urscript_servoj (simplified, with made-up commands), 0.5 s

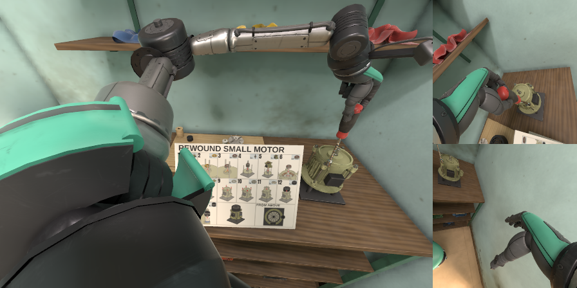R joints 113 105 -59 127 -72 100 -161, 259 -375 481, 0 0 -100, 99 14 0, 96, tips 15 -12 123, 21 106 124, 4 106 125, -13 107 122, -28 104 102. L joints 122 56 -107 108 76 -60 56, 541 182 391, 16 -9 -98, -98 5 -17, 14, tips 15 -27 124, 17 -67 125, 7 -45 63, -10 -43 56, -22 -42 51. Torso joints 415. Base. Head 57 39. Camera 50 72 586, 42 65 -63, 84 -55 -1
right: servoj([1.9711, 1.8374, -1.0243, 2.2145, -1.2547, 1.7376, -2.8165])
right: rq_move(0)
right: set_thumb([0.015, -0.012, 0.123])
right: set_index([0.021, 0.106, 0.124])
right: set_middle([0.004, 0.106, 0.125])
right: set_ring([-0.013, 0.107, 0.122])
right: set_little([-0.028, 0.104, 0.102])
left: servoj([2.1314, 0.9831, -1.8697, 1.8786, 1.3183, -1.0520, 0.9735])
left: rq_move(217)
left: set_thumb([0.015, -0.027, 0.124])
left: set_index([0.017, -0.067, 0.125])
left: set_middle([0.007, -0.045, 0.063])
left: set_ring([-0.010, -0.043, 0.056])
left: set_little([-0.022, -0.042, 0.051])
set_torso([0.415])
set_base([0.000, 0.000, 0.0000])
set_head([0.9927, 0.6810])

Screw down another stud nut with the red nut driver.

right: servoj([1.9711, 1.8385, -1.0247, 2.2154, -1.2547, 1.7364, -2.8166])
left: servoj([2.1404, 0.6102, -1.9030, 1.6860, 1.2849, -1.7077, 2.1182])
left: rq_move(255)
left: set_thumb([0.021, -0.064, 0.108])
left: set_index([0.022, -0.029, 0.107])
set_head([0.9915, 0.6810])
